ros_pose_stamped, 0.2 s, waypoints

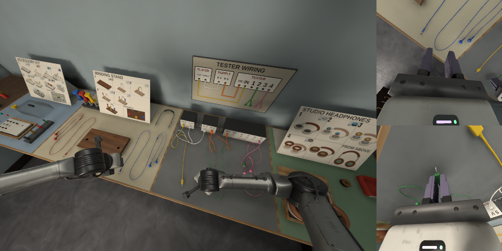R 366 -69 48, 14 7 -99, 73 66 16, 8. L 423 322 179, 30 7 -95, 26 -97 1, 30. Base. Head 0 54. Camera 233 0 736, 58 0 -81, 0 -100 0
right_pose: {position: {x: 0.3656, y: -0.0688, z: 0.0479}, orientation: {x: 0.406, y: 0.910, z: 0.063, w: 0.050}}
right_gripper: {position: 0.0082}
left_pose: {position: {x: 0.4226, y: 0.3218, z: 0.1791}, orientation: {x: -0.979, y: -0.129, z: -0.156, w: 0.015}}
left_gripper: {position: 0.0297}
base: {forward: 0.0000, left: 0.0000, turn_left: 0.000}
head: {pan: -0.001, tilt: 0.950}

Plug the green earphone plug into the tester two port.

right_pose: {position: {x: 0.3864, y: -0.0616, z: 0.0526}, orientation: {x: 0.552, y: 0.826, z: 0.096, w: 0.058}}
right_gripper: {position: 0.0002}
left_pose: {position: {x: 0.4227, y: 0.3220, z: 0.1792}, orientation: {x: -0.979, y: -0.129, z: -0.156, w: 0.015}}
